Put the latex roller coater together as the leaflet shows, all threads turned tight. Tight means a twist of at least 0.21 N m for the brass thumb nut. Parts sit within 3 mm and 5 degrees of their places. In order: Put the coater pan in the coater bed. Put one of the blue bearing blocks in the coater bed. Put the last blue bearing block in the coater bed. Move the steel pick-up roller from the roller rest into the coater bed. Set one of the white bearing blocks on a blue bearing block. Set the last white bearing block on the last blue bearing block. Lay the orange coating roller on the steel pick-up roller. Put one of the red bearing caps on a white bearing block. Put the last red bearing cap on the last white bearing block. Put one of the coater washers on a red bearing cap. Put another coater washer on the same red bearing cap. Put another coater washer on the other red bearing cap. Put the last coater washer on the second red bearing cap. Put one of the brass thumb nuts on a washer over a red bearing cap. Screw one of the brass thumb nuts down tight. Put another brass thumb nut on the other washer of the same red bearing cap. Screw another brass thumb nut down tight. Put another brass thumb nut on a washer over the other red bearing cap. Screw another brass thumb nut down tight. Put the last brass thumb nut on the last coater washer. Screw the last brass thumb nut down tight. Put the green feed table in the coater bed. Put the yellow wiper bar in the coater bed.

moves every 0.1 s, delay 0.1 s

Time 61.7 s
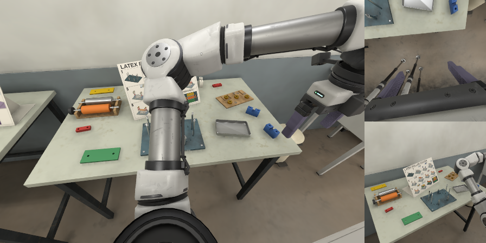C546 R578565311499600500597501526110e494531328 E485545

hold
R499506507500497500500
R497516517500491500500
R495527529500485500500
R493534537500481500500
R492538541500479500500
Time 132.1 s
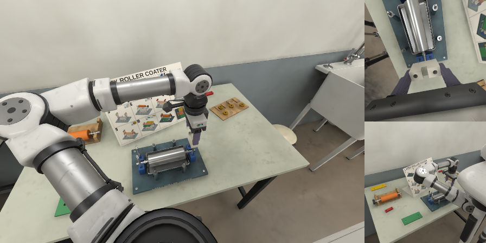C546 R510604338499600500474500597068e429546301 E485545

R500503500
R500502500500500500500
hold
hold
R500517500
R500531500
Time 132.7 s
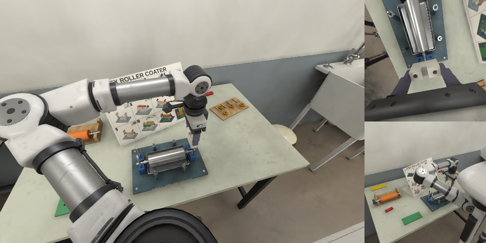C545 R510605338499600500474500597068e429546302 E485545

R500543500
R500540501500500500500
R500522499
R500513499
R499508500
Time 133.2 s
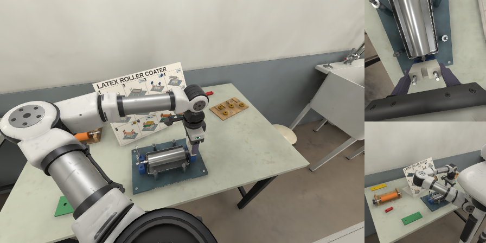C545 R510620338500600500474499597068e428553303 E485545

hold
hold
hold
R499499500500500500510
R499499500500500500508
hold
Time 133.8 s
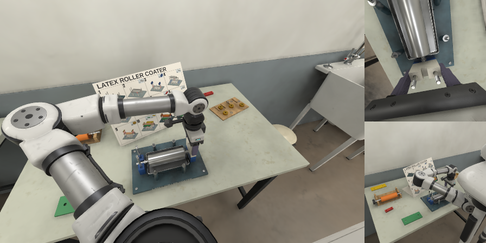C546 R510621338500600500474500597076e428553303 E485545

hold
hold
hold
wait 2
R501487500
R501474501
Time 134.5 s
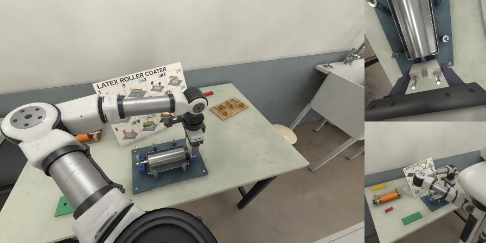C546 R510620338500600500474500597076e428552303 E485545

R498464504
R493463509500502500508
R487460518500511501500
R481458525500521501500
R478457530500526500500
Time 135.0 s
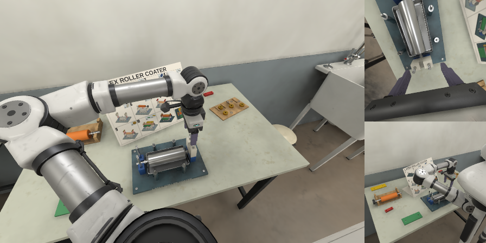C546 R508604342499600501480499598076e428547300 E485545

R477458532500526500500
R477459533500525501500
R477460533500524501500
R477460532500523501500
R478462530500523500500
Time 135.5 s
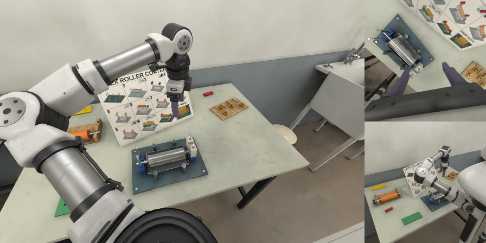C546 R495580360500600500528500596084e431544302 E485545

R482469525500519500500
R487477518501514500500
R493487510501508501500
hold
R500500501
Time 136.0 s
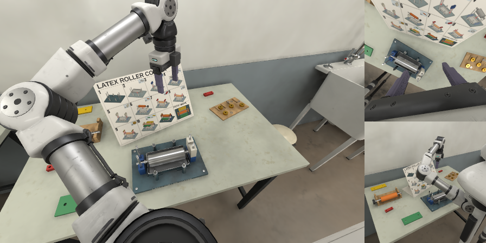C546 R488568369500600501551500586084e434542305 E485545

hold
hold
B503500500
B514500500
B529500500
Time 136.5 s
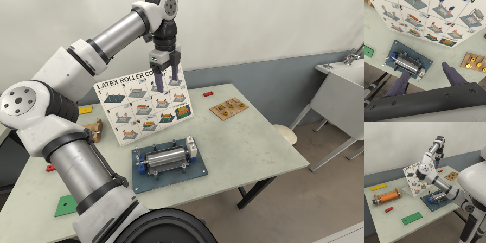C545 R488568369499600501551499586084e434542306 E485545

B544501501
B555501501
B562501501
B564501501
B562501501
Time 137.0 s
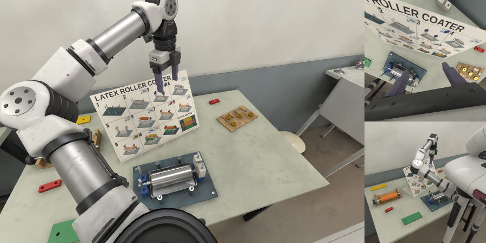C546 R488568369499600501551500586084e434542305 E485545

B556501501
B546500501
B533500500
B517500500
hold
